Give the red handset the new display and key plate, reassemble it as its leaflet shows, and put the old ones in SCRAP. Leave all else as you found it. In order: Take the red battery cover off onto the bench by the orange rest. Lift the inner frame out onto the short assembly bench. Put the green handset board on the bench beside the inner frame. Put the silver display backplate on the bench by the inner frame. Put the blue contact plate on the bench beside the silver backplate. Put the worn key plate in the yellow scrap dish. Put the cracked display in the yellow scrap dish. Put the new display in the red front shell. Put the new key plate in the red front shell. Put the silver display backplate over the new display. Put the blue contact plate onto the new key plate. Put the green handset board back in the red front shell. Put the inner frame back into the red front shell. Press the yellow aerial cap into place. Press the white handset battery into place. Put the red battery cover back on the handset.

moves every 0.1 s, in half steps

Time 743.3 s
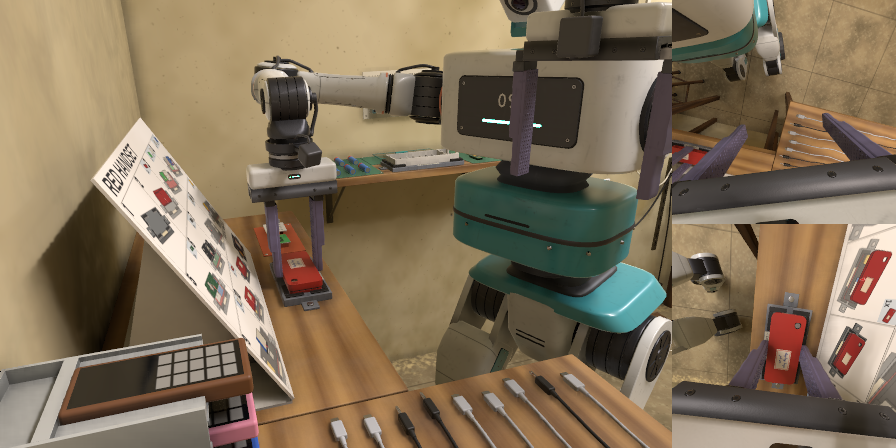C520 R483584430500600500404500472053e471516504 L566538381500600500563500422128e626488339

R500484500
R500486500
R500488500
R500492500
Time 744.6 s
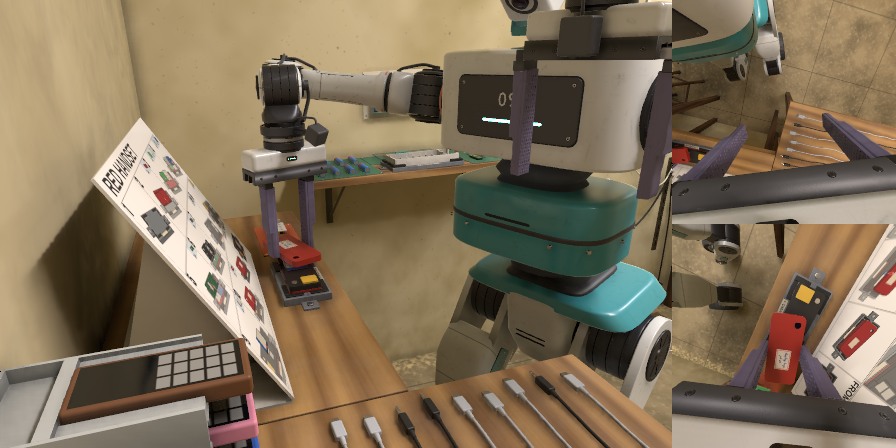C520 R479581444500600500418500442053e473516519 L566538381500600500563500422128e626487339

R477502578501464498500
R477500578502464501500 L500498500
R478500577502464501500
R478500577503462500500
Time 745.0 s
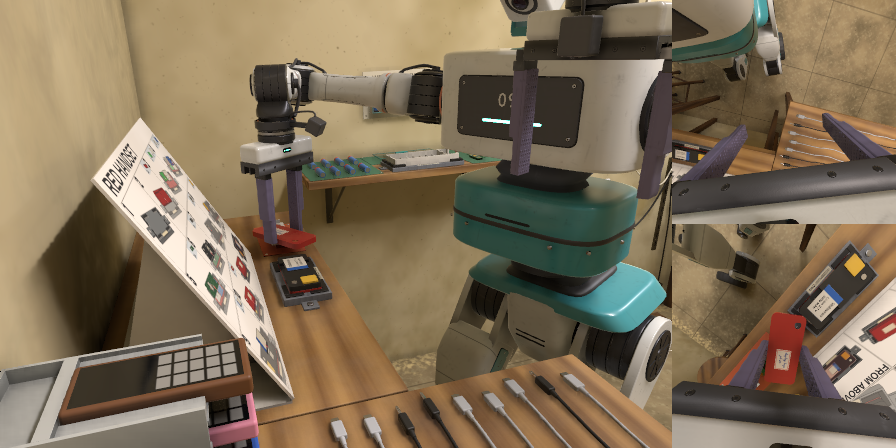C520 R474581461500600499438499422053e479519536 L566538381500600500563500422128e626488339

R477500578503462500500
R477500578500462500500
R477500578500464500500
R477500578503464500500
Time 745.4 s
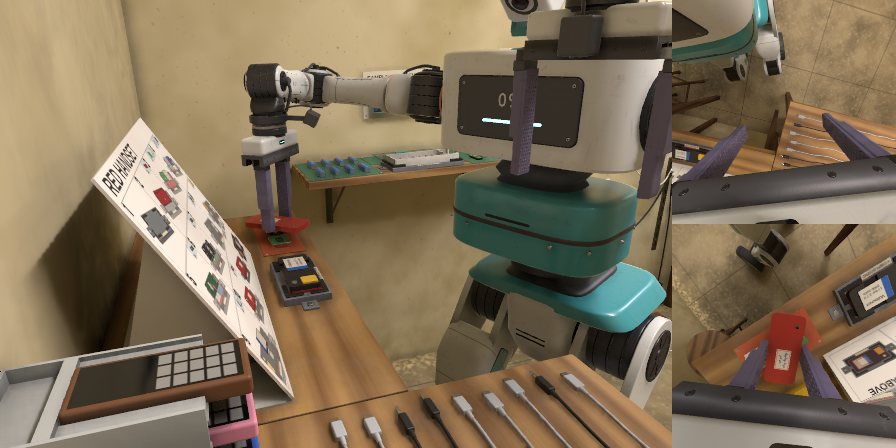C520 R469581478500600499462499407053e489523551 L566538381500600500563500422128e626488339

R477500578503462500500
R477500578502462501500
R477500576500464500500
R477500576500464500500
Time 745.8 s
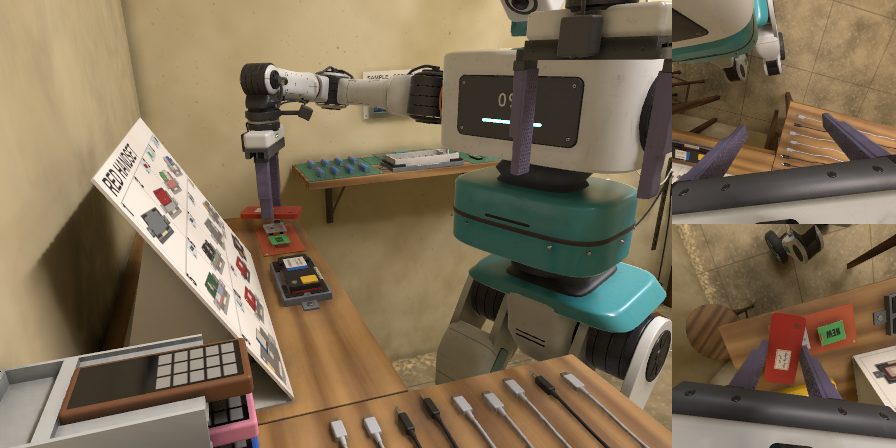C520 R464581496500600499490499401053e499525561 L566538381500600500563500422128e626488339

R478502574502462501500
R481504566502462501500
R486508547502464501500e526512515
R491514531502466501500e517514508
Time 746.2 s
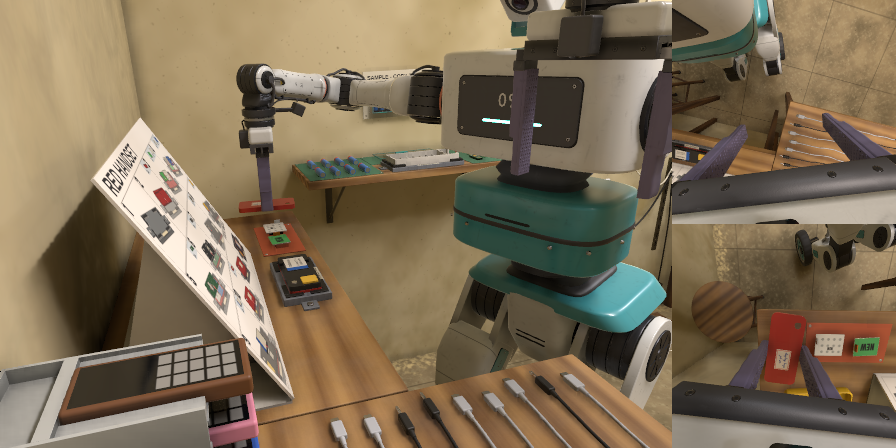C520 R460582510500600499518499402053e507527567 L566538381500600500563500422128e626488339

R495522514502478501500e508508503
R498530503500492500500e505498504
R500528500
R500520500
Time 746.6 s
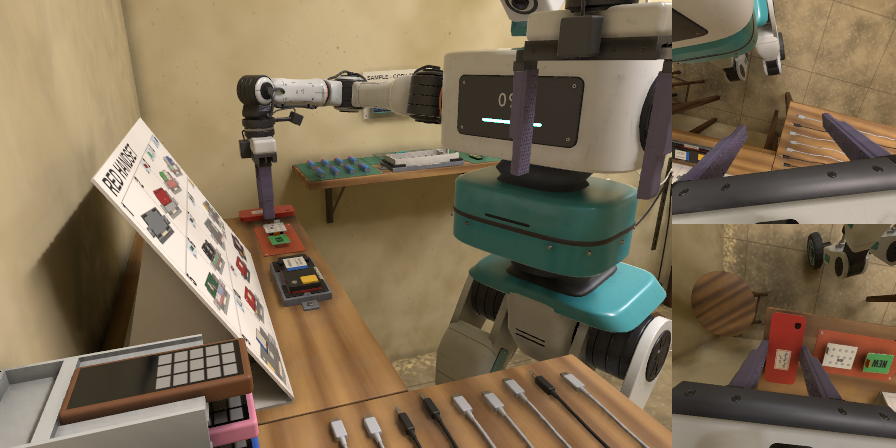C520 R459587512500600500528500404053e508528568 L566538381500600500563500422128e626488339

R500512500
R500508500500500500513
hold
hold
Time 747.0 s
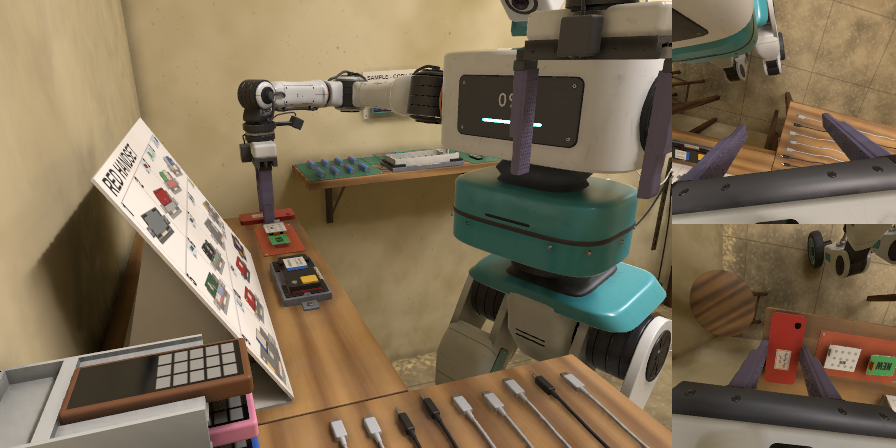C520 R459589512500600500528500404053e509528568 L566538381500600500563500422128e626487339

hold
hold
hold
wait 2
R501484498
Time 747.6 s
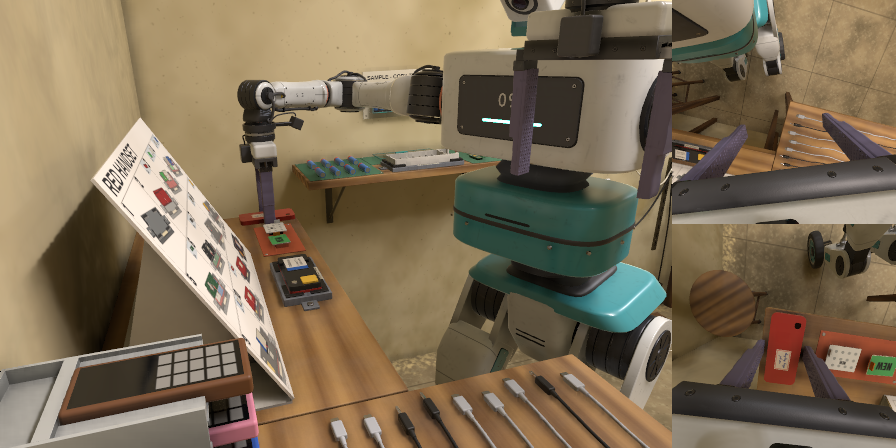C520 R459589512500600500528500404066e509528568 L566538381500600500563500422128e626487339

R502468494500502500496
R508464476500516500500
R513468457500530500500
R518478438500536500500
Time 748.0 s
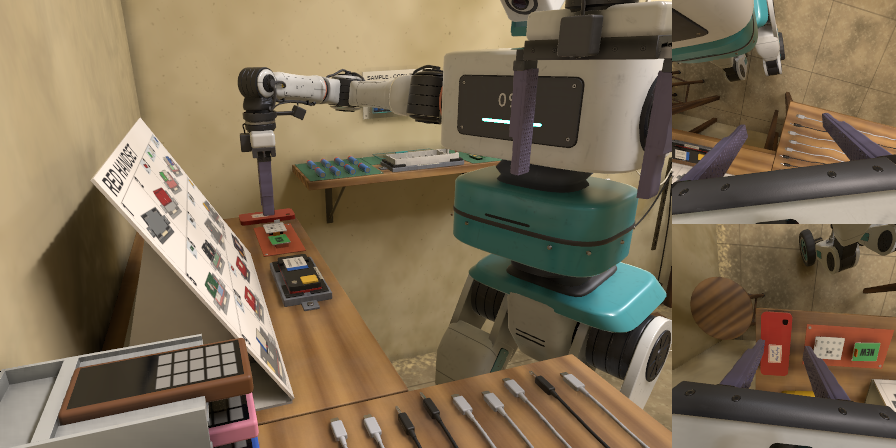C520 R460583508499600500520500402066e505527566 L566538381500600500563500422128e626487339

R521490428501538498500
R522496423498538499500
R523500422498536499500
R523500424498536499500
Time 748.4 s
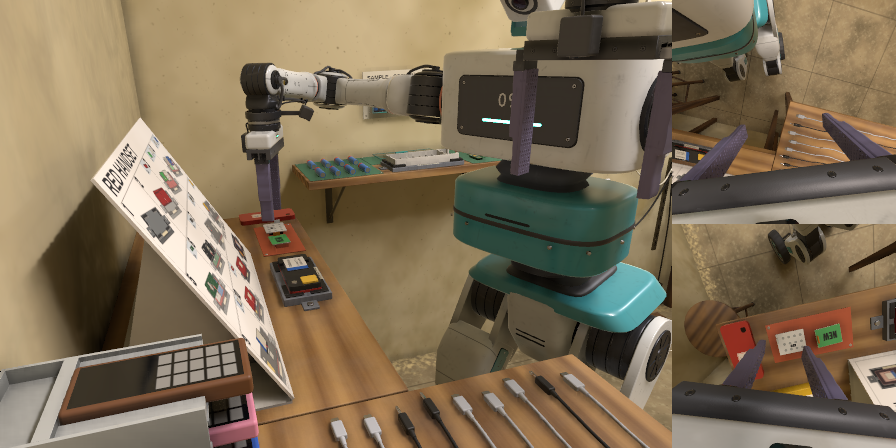C520 R465581490500600500488500401062e495524558 L566538381500600500563500422128e626487339

R522500423498538499500
R522500423499538502500
R522500423499538502500e457482441
R522500423498538499500e460480444
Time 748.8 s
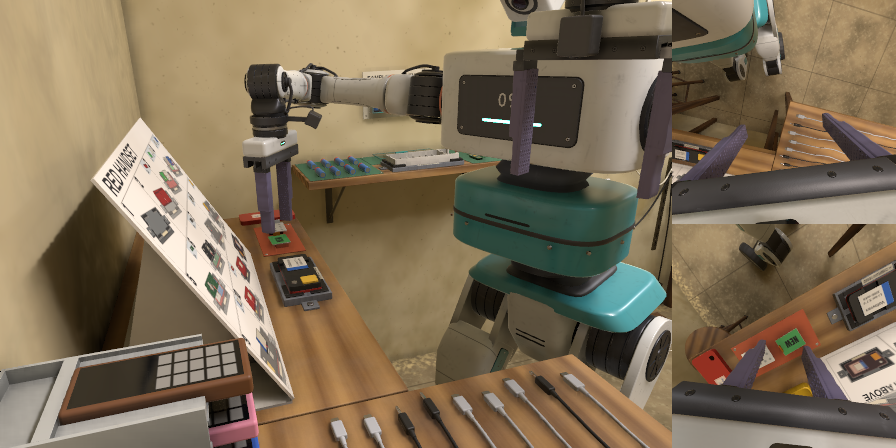C520 R470581475499600501464500407062e485521546 L566538381500600500563500422128e626487339

R522500423498536499500
R523500424498536499500
R523500422497538500500
R522500423499538502500
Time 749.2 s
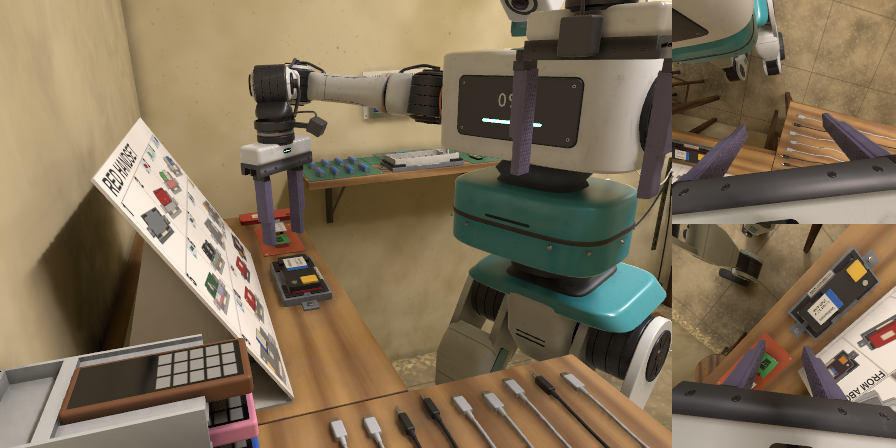C520 R475581456500600500436500423062e476518531 L566538381500600500563500422128e626487339

R523500424500536500500
R522500423498536499500
R521500425497538500500e486482426
R519500434499538502500e491484437
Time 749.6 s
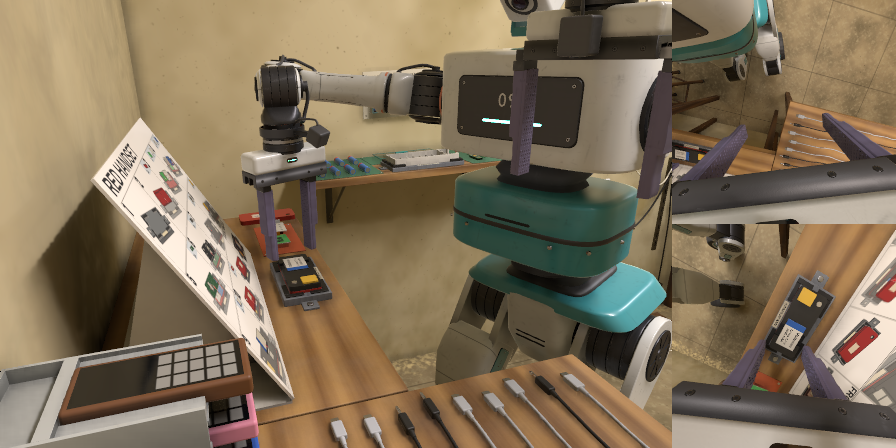C520 R480581439500600500417500445062e472515513 L566538381500600500563500422128e626487339

R517498445499536502500
R512500459498536499500
R507500475498534499500
R504500488497522500500
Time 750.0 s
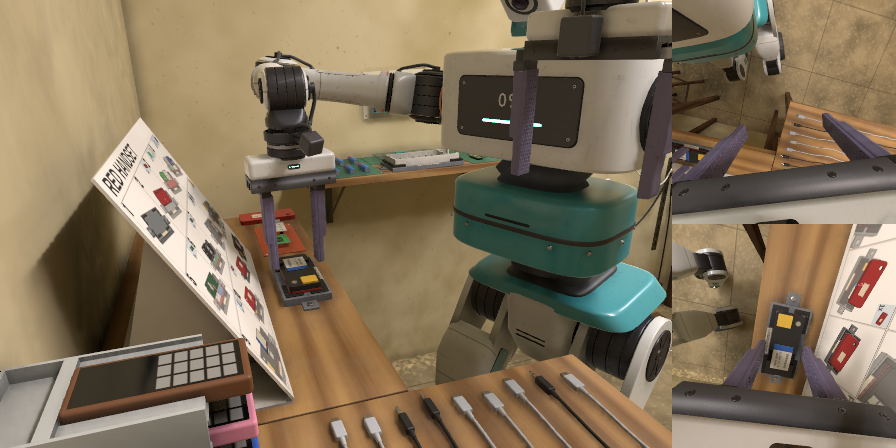C520 R483581430500600501405500469062e471514504 L566538381500600500563500422128e626487339

hold
R500500500500500500500
hold
hold
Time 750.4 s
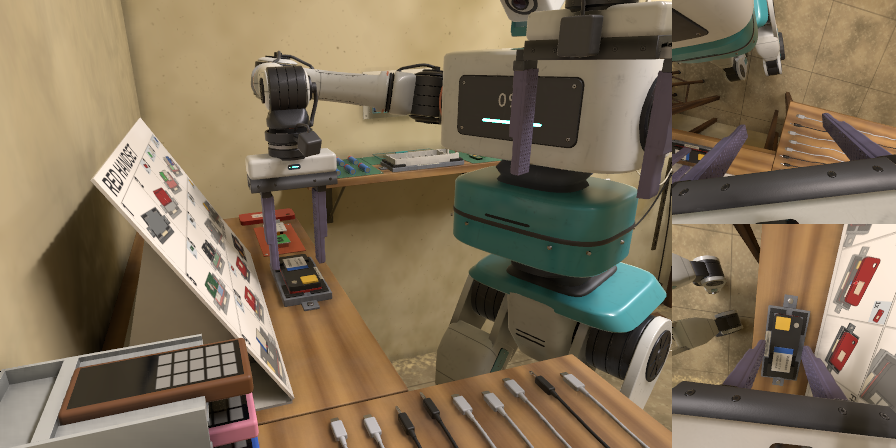C520 R483581429500600500404500473062e471514503 L566538381500600500563500422128e626488339

R500506500
R499512502
R499518502
R500518500
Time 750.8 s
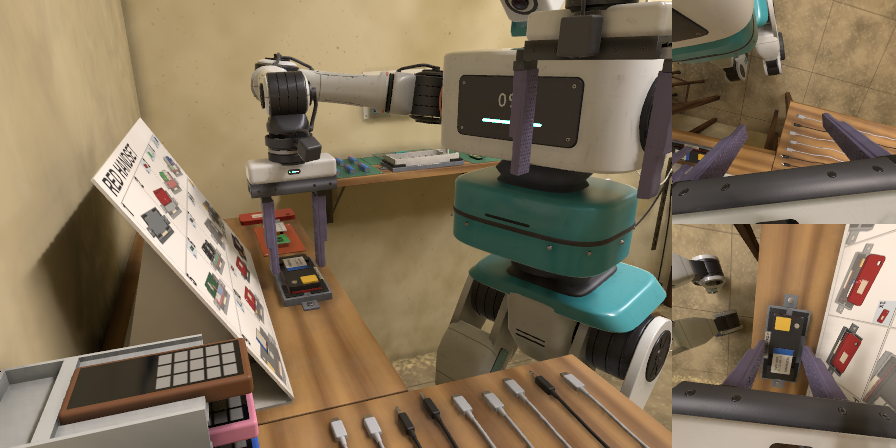C520 R483583429500600500404500472062e471515503 L566538381500600500563500422128e626488339

R500512500
R500506500
hold
hold
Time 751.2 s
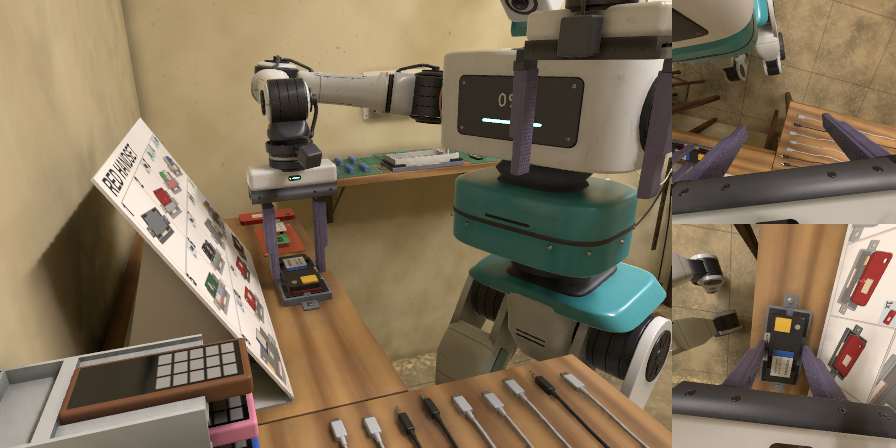C520 R483585429500600500404500472062e471516503 L566538381500600500563500422128e626488339

R500500500500500500460
R500500500500500500460
R500500500500500500460
hold
R500500500500500500460
R500500500500500500490
R500500500500500500490
R500496500500500500490
R500492500
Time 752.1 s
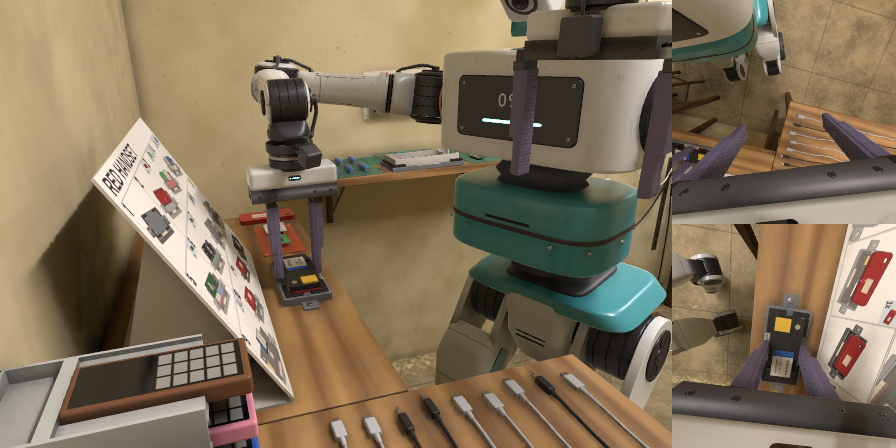C520 R483585429500600500404500472050e471516503 L566538381500600500563500422128e626488339

R500488500
R500484500
R500486500
R500484500
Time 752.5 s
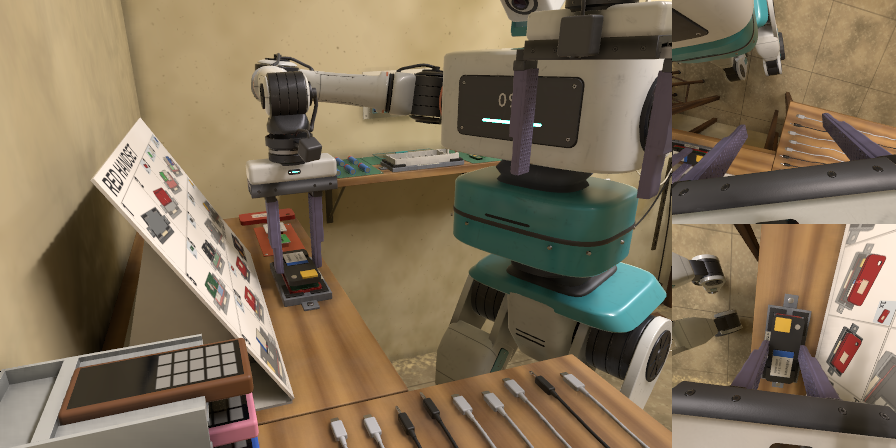C520 R483582429500600500404500472050e471515503 L566538381500600500563500422128e626488339

hold
R500496500
hold
hold
R510500480
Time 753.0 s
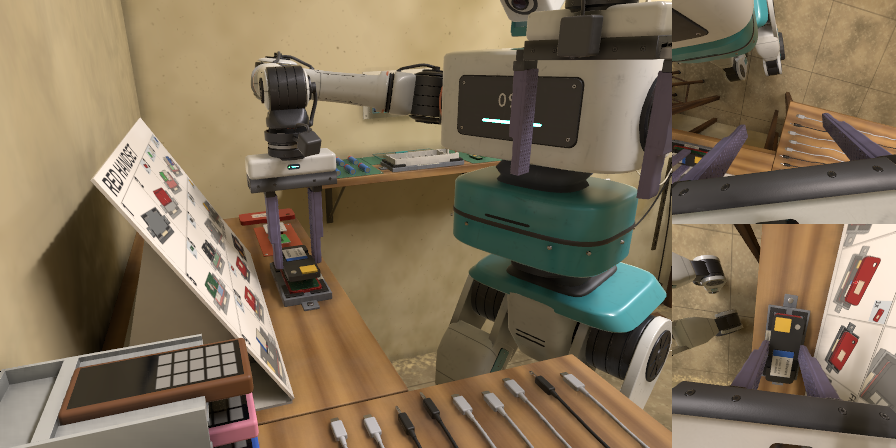C520 R483581429500600500404500472050e471514503 L566538381500600500563500422128e626488339

R521500460
R531502441
R539500424e509490421
R545500413e517488407
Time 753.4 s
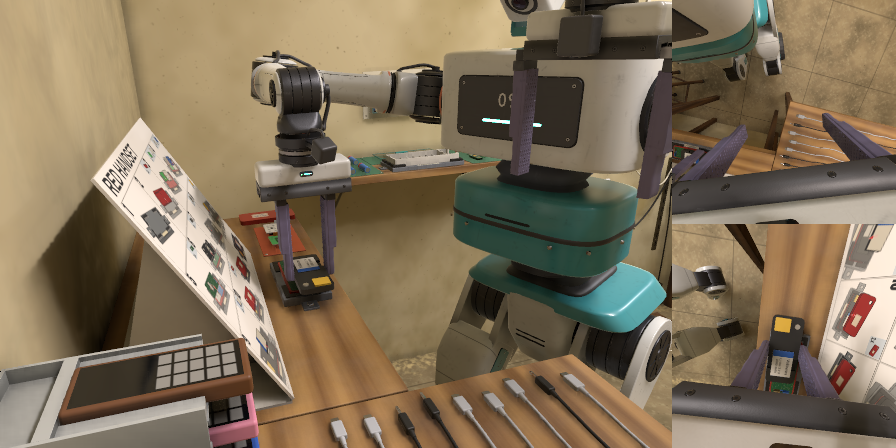C520 R489581417500600501404500472050e472513490 L566538381500600500563500422128e626487339

R548500408
R548502406
R546506412
R531522441
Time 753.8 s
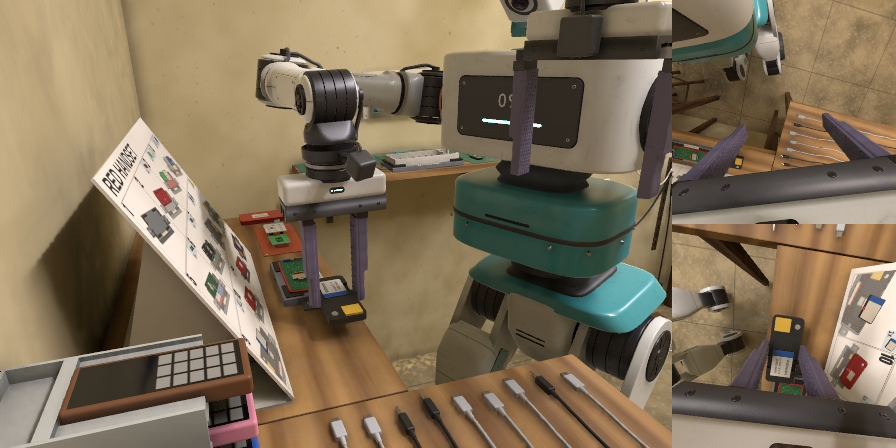C520 R499581399500600501404501472050e478513468 L566538381500600500563500422128e626488339

R514538473
R503536492
R498524499
R500512500
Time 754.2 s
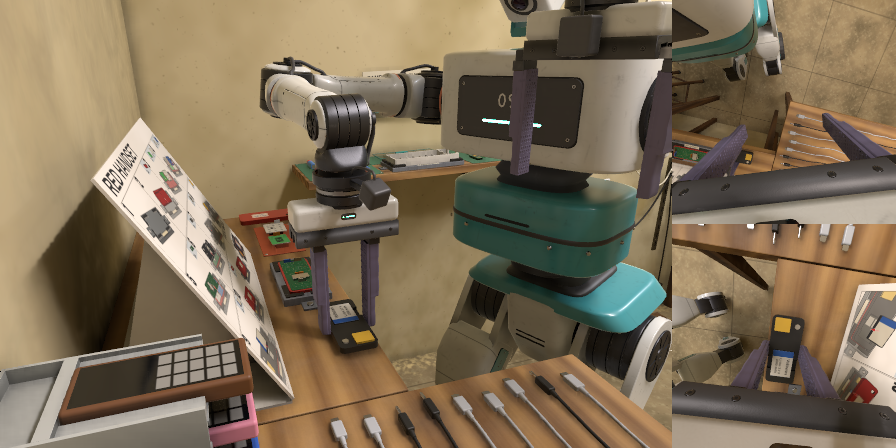C520 R502588393500600500404500472050e480517465 L566538381500600500563500422128e626488339

R500506500500500500512
hold
R499502502
hold
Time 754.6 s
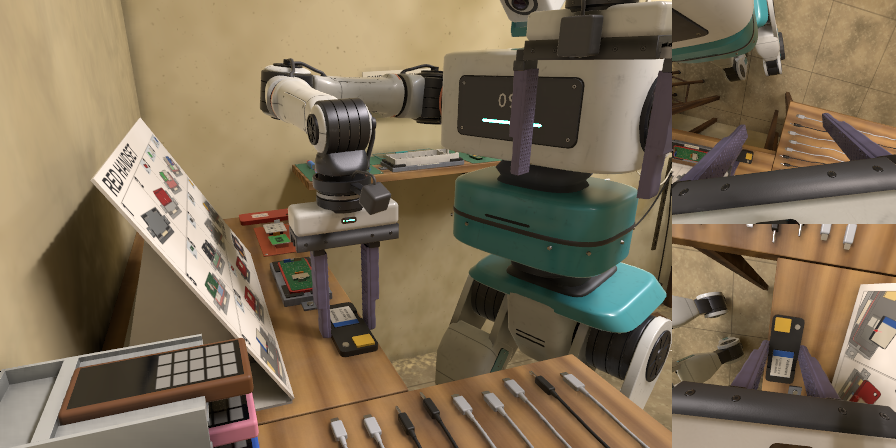C520 R502589393500600500404500472050e479517465 L566538381500600500563500422128e626488339

hold
hold
hold
hold
R500482500
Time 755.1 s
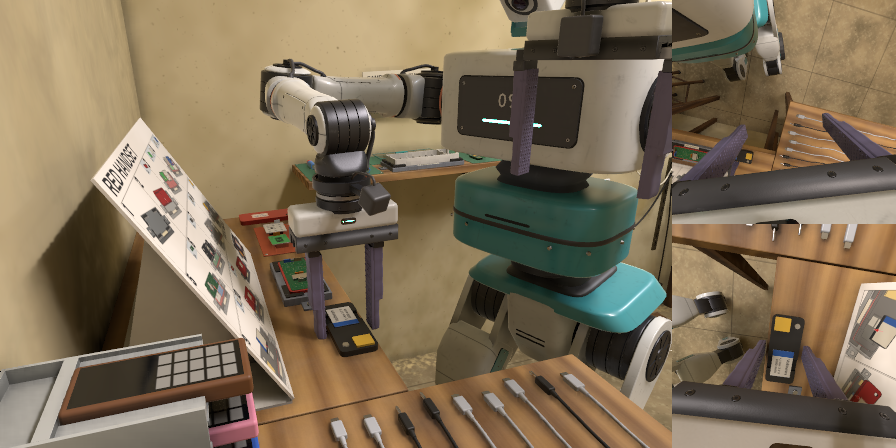C520 R502589393500600500404500472062e479517465 L566538381500600500563500422128e626488339

R496466505500500500476
R486462525
R475468549
R464480566
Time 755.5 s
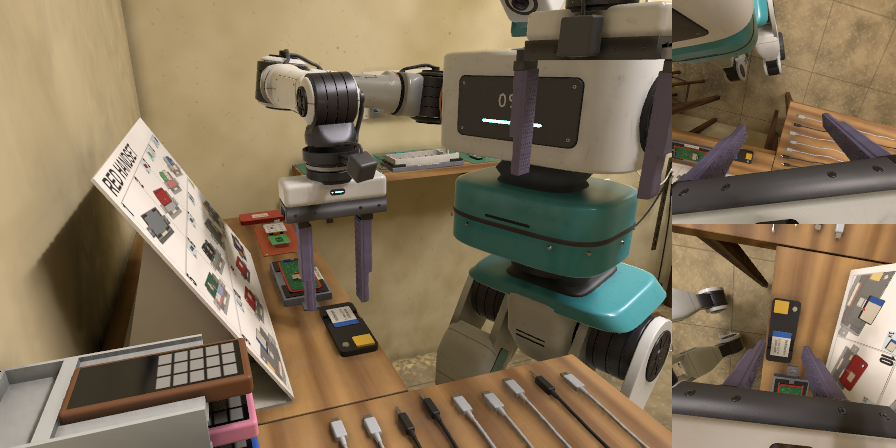C520 R498581401500600499404500472058e477514471 L566538381500600500563500422128e626488339

R459492575
R458498576
R459498575
R463500567e490494568
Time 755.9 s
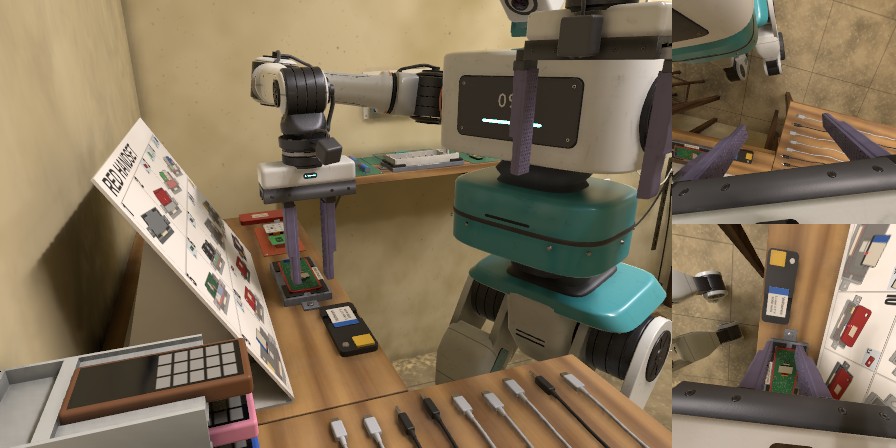C520 R489581417500600499404500472038e472514489 L566538381500600500563500422128e626488339

R469500557e494496556
R479500540
R488502526
R493500512
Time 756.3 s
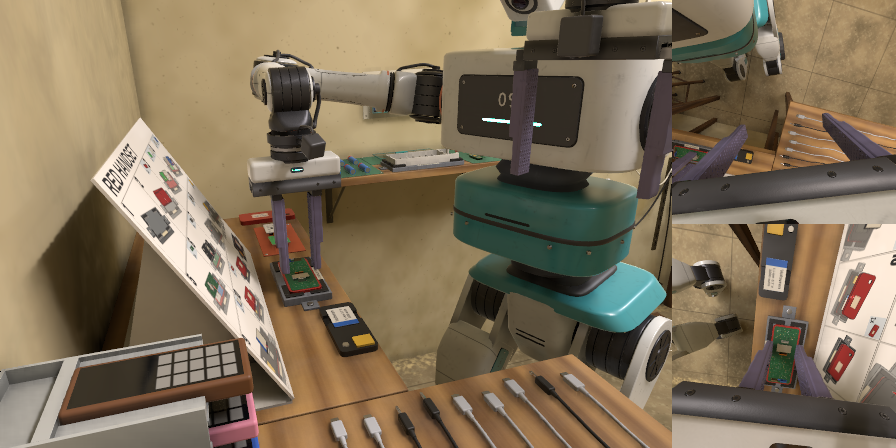C520 R484581425500600500404500472038e471514499 L566538381500600500563500422128e626487339

hold
hold
R500500500
R500502500
R500510500
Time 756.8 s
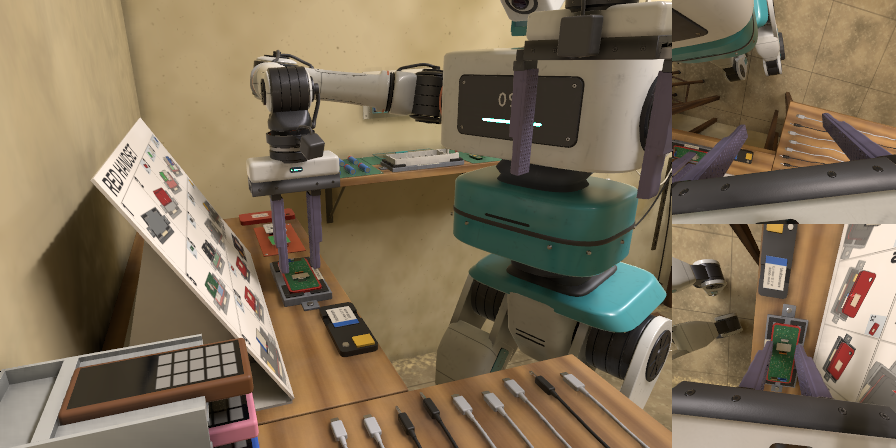C520 R484581425500600500404500472038e471514499 L566538381500600500563500422128e626487339

R500518500
R500518500
R500512500
R500506500
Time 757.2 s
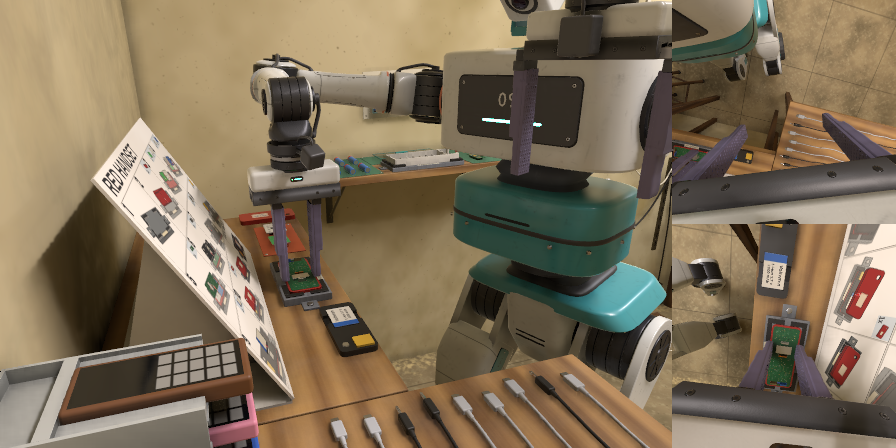C520 R484584425500600500404500472038e471515499 L566538381500600500563500422128e626487339

R500504500
hold
R500502500500500500462
R500500500
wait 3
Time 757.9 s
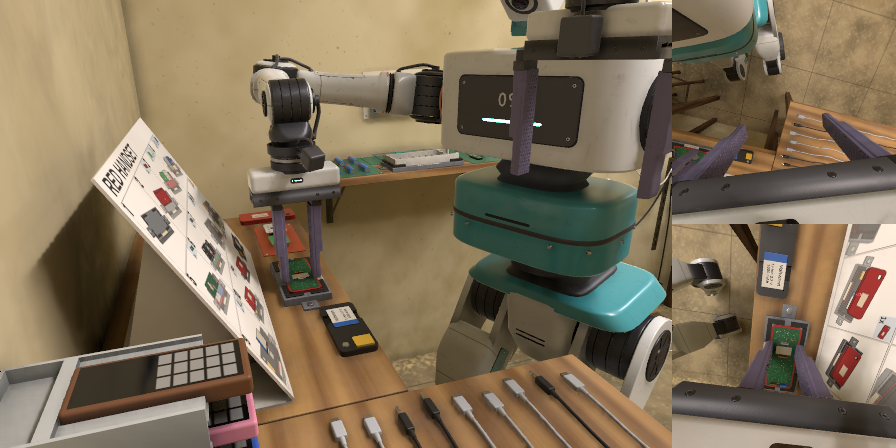C520 R484585425500600500404500472038e471516499 L566538381500600500563500422128e626487339

hold
hold
hold
R500498500
R500494500
